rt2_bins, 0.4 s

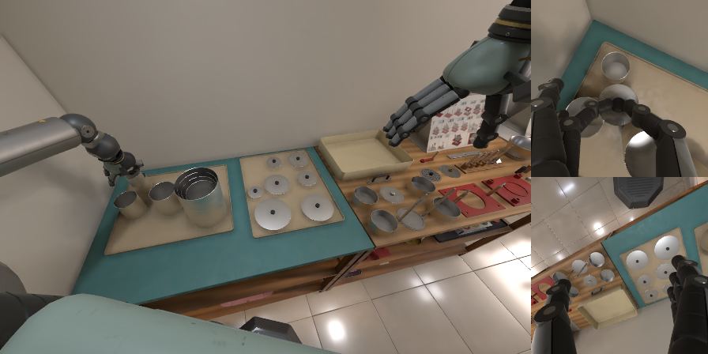R 471 -237 549, 0 0 -100, 0 100 0, 126, tips 0 -75 145, 23 74 147, 0 74 147, -23 74 147. L 559 654 198, 34 36 -87, 71 -71 -2, 12, tips 0 14 144, 23 -77 146, 0 -16 146, -23 -77 146. Base. Camera 132 17 752, 66 12 -74, 18 -98 0

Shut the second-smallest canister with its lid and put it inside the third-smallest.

0 128 128 128 128 128 128 0 128 128 128 128 128 128 128 128 128 128 128 128 153 158 103 127 128 122 254 128 128 128 128 128 128 128 128 128 128 128 128 128 128 128
